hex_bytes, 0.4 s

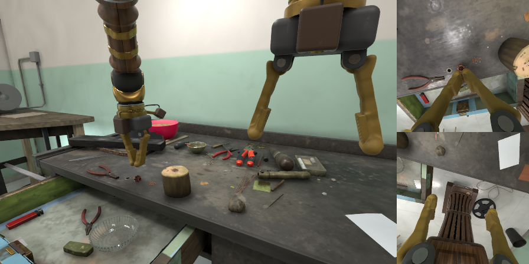R 124 60 227, 0 100 0, 87 0 -49, 100. L -162 199 500, 2 100 3, 86 0 -50, 0. Camera 258, 0 24 97, 100 1 0

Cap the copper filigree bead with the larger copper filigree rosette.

8008008008008008000007EF7F088E6627DF882FFF
